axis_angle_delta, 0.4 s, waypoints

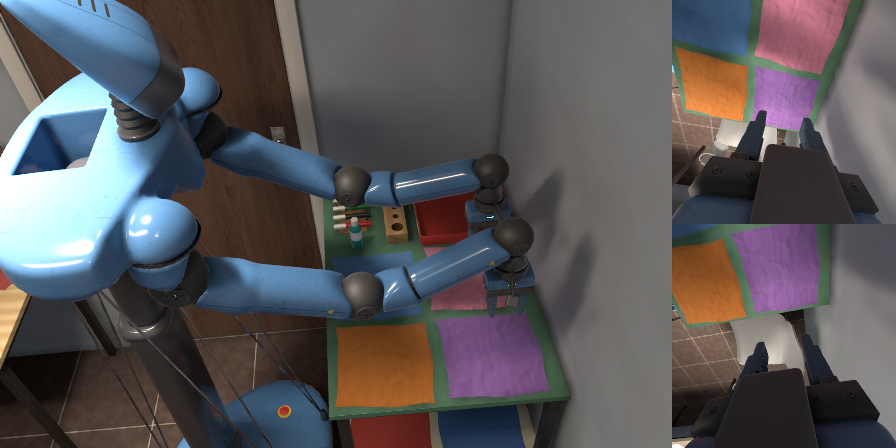R 713 -137 1106, 0 0 -100, 100 0 0, 50. L 713 64 1107, -1 0 -100, 100 0 -1, 49. Base. Camera 423 -969 2217, -4 72 -69, 99 -5 -11

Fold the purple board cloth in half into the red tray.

right position: -0.2 -0.1 0.2; rotation: 0.22 -0.98 0.03 0.1
left position: -0.2 0.0 0.2; rotation: 0.12 -0.30 -0.95 0.3
base: 1.4 0.2 -0.6
